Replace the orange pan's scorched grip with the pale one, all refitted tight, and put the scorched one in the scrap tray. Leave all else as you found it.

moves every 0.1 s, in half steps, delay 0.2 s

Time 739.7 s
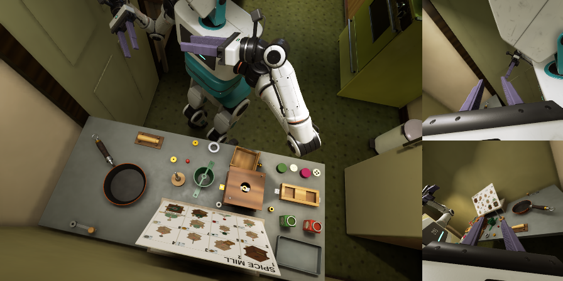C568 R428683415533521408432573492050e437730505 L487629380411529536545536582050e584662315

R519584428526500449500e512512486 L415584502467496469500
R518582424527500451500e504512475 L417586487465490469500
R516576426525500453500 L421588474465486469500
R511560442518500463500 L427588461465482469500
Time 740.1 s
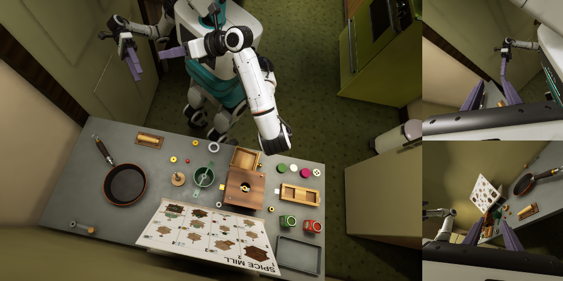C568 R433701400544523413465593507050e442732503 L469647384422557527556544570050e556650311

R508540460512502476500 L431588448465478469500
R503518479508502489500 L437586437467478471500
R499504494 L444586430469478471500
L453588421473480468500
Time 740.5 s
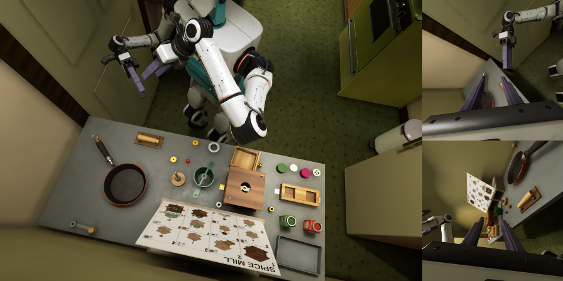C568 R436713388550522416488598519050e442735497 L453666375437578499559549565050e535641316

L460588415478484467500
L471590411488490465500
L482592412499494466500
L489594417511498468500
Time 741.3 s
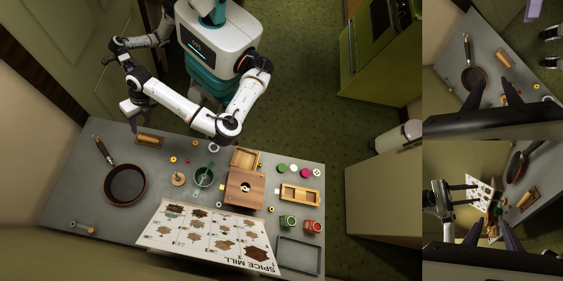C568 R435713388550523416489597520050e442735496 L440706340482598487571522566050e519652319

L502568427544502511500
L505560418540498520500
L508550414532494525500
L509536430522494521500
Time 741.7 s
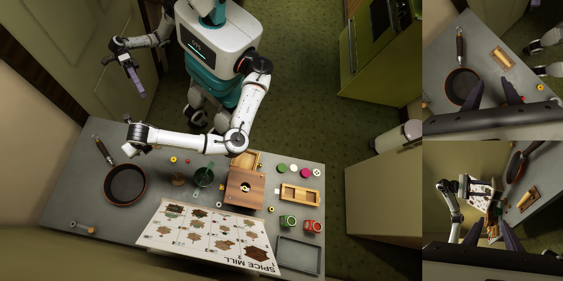C568 R435713388550523416489597520050e442735496 L441722324479596521573501568050e528667314

L506522452512496514500
L502510477505498507500
L499502492501498504500
hold
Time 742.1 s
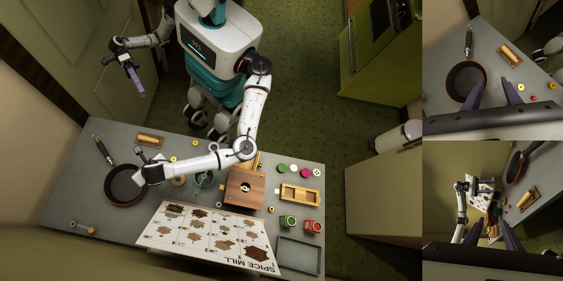C568 R435713388550523416489597520050e442735496 L443729311466588534570499571050e536676312

hold
B501500500
B510500500
B525500500
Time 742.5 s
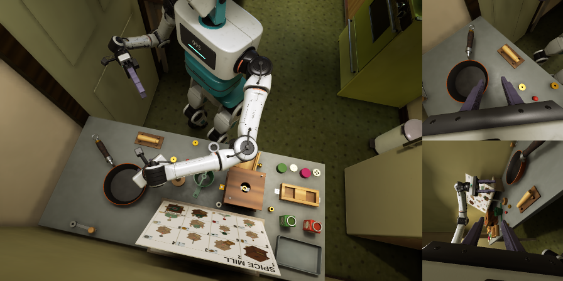C568 R435713388550523416489597520050e442735496 L442729310465587534570500571050e537677312

B539500500
B546500500
L500502500 B544500500
B534500499
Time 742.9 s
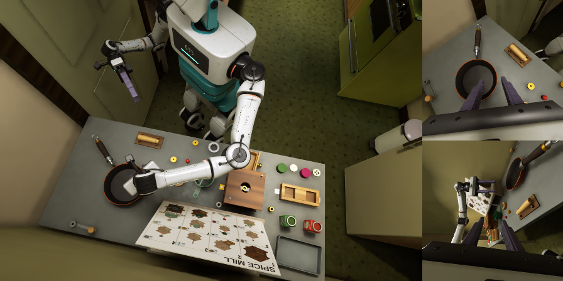C568 R429713382550523416489597520050e435735490 L436729304465587534570501571050e530677305

B517500499
B503500493
B498500477
L498498502 B498500461
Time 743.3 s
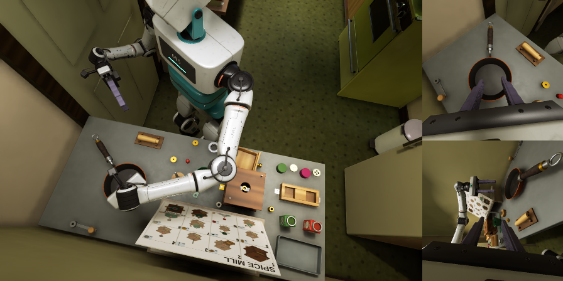C568 R417713371550523416489597520050e424735480 L424730293465587534570500571050e519677295

R496502501 L494502501 B499500453
B500500457
B501500472
L502500498
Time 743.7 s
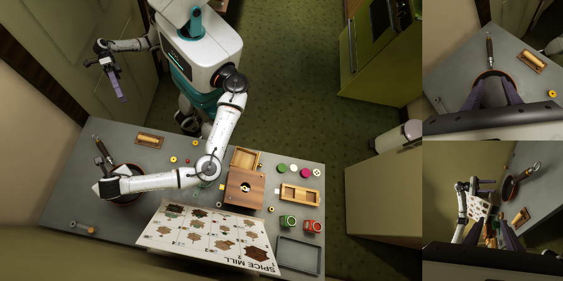C568 R413713383539523411491597521050e431735488 L410729305469587538578500562050e506677295

hold
R502500498 L504500497
hold
hold
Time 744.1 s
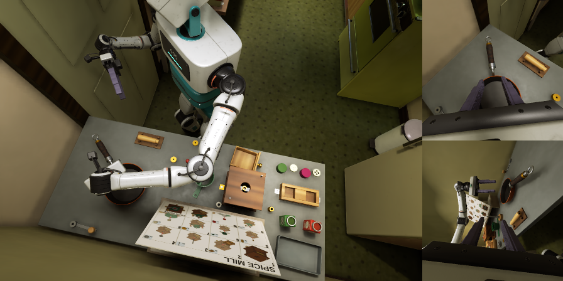C568 R411713385536523410492597521050e434735492 L406729307471587539580500560050e500677294

L497510507500500500494
L494522513
L487540520
L481550523
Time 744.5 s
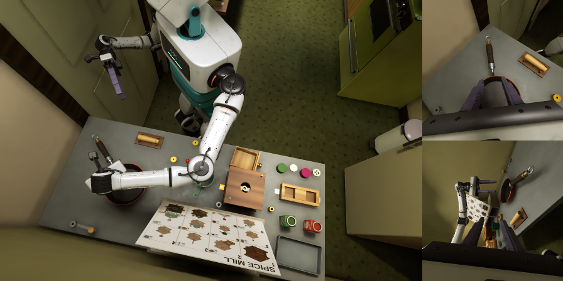C568 R411713385536523410492597521050e434735491 L406731308471587539580500560050e500677294

L485544519
L490530512500498500500
L495514507
hold
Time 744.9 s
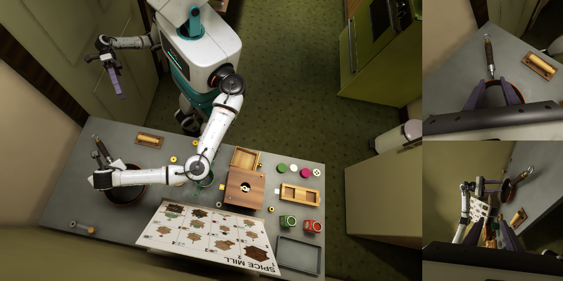C568 R411713385536523410492597521050e434735491 L403739312471587539580500560044e498681296

hold
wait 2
L497508505
L493516509
L492524511
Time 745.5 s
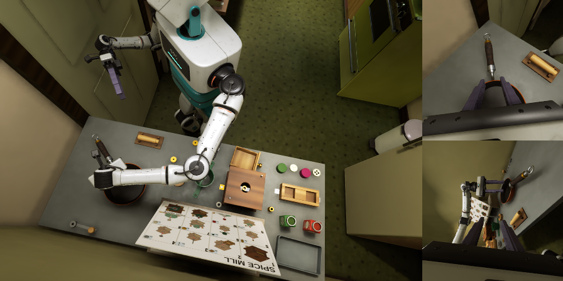C568 R411713385536523410492597521050e434735491 L403741313470587539580500561044e497682297

L490528514
L490530516
L490528514
L491524509
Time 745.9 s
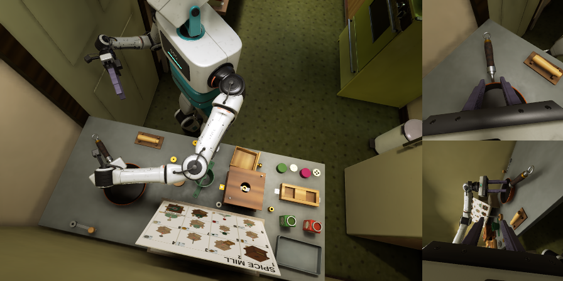C568 R411713385536523410492597521050e434735491 L401746315470587539580500561044e496684298

L493518507
L497510505
hold
hold
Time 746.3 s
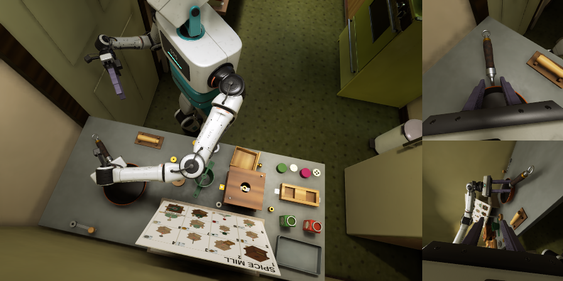C568 R411713385536523410492597521050e434735491 L399751318471587539580500560044e494687300

L500500498500500500460
L500500500500500500460
L500498500500500500460
hold
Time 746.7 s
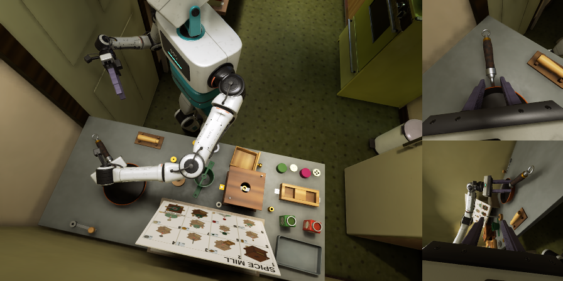C568 R411713385536523410492597521050e434735491 L399752318471587539580500561044e493687300

L500500500500500500469
hold
hold
hold
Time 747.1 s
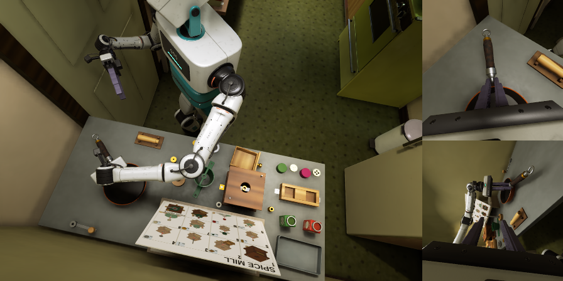C568 R411713385536523410492597521050e434735491 L399751318471588538580500560011e494687300

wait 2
L502496498
R500500498 L507494493504502501500
R498504490 L514486484507506505500
R494508477 L520480476511508506500
R486514454 L525476468513510508500
R479522433 L528474461514512510500
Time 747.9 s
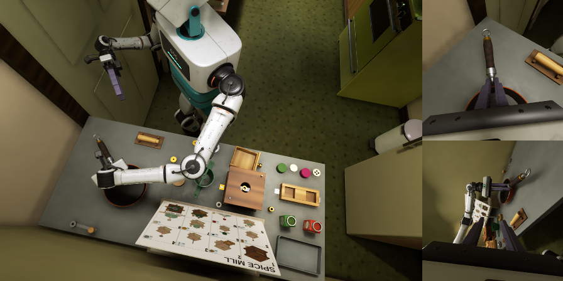C568 R411713384537523410492597521050e434735491 L401750316471586542582500558011e495687299

R474526417 L531474456514514510500
R473530411 L534474458514514510500
R471532409e480502424 L535474456513514508500
R471530409 L535480456511514504500
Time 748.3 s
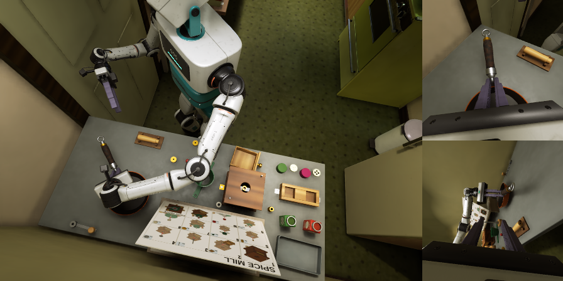C568 R406718368537522410492597521050e428736480 L408745307471580553587500549011e498687297

R474528415 L528486461507512503500
R478524425 L523492470502512502500
R483518446 L517494479502508502500
R489510469500504500500 L510494486502504500500
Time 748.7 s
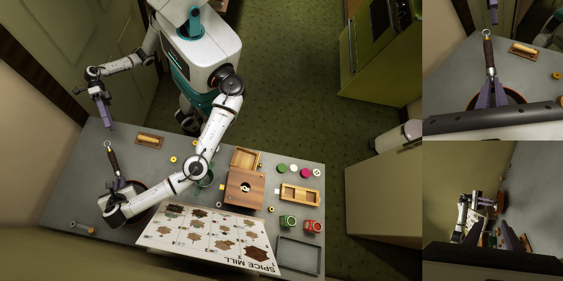C568 R400725349537522410492597521050e423735464 L415742298474575561592500540011e496685298

R494504487 L505496495
hold
hold
hold
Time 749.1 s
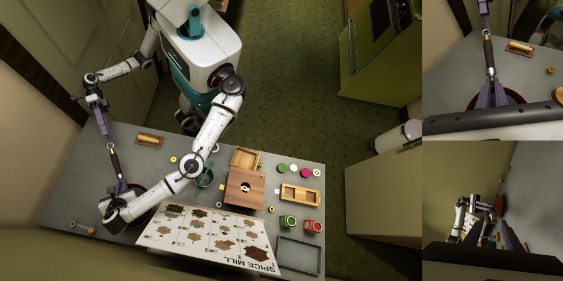C568 R398727342536522409492597521050e422734458 L417742296476574562593499537011e492684299

hold
R504502489500500500496
R510504474
R516508459
R519510452498500502500 L502494500502500502500
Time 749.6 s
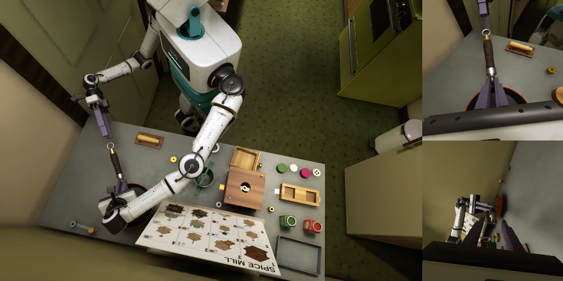C568 R399727342536523409492597521050e422734457 L417742296476575562593500537011e493684299

R517508457
R511506470e508500474
R506502485
hold
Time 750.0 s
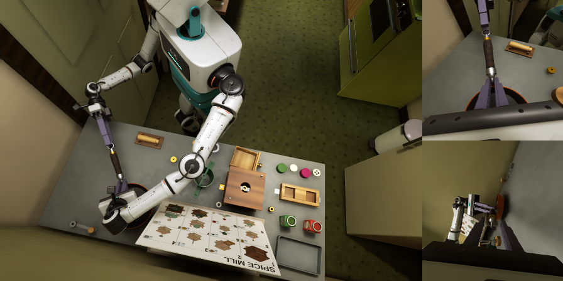C568 R403729331536522409491598520046e423733451 L417742296476574562593500537011e493684299

hold
hold
R500500502502500500500
R500498500502500500460
R502498500500500500460
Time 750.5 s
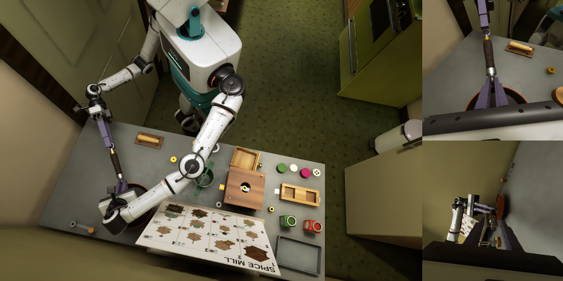C568 R403729330536522409491598520046e424733449 L417742296476574562593500537011e493684299

R502498500500500500460
R500500502500500500460
R500500502500500500480
hold
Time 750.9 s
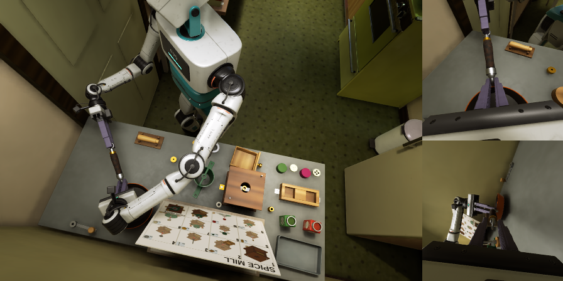C568 R403729330536523409492597521020e423733449 L417742296476574562593500537011e493684299

hold
R500498500
hold
hold
hold
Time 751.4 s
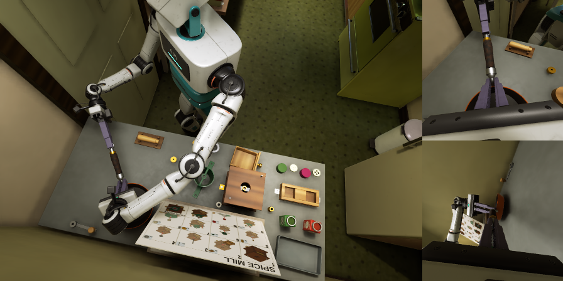C568 R403729330536523409492597521005e423733449 L417742296476574562593500537011e493684299

R500500502484492539500
R500500502470482578500
R500498500464478591500e495498505
R500498500464476593500
R500500500464476593500
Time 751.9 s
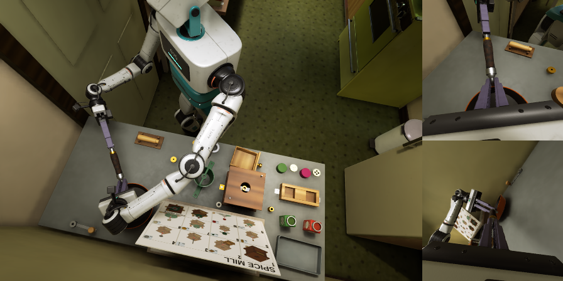C568 R403729330535523409463593509005e423733450 L417742296476574562593500537011e493684299

R500500502464478591500
R500500502464478591500e498500502
R500498500464476593500
R500500500464476593500
